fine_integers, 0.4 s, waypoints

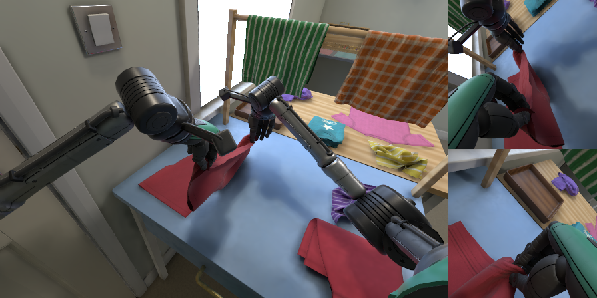R 610 -321 901, 0 0 -100, 82 -57 0, 0, tips 16 29 123, 21 45 124, 4 43 123, -12 47 122, -28 49 109. L 452 -108 975, 6 3 -100, -63 77 -1, 0, tips 16 -49 122, 21 -64 125, 5 -61 127, -13 -55 122, -28 -57 109. Base. Head -20 32. Camera 151 -31 1281, 71 -29 -64, -34 -94 5
60970,-32119,90129,-27847,-14501,-60,0,1599,2898,12343,2075,4461,12364,383,4334,12318,-1241,4670,12202,-2796,4912,10914,45167,-10800,97526,-10337,28962,178,0,1573,-4946,12240,2066,-6378,12504,462,-6148,12656,-1271,-5538,12180,-2768,-5708,10921,0,0,0,-3508,5507

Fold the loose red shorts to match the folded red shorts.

61218,-32106,89787,-27877,-14519,-72,0,1979,6791,10521,1794,2537,11265,519,3545,11795,-1241,4663,12202,-2784,4960,10911,45434,-10416,96740,-10361,28954,237,0,2060,-8217,10041,1992,-4206,11643,461,-4662,11992,-1269,-5535,12177,-2763,-5714,10920,-16,-10,4,-3499,5515
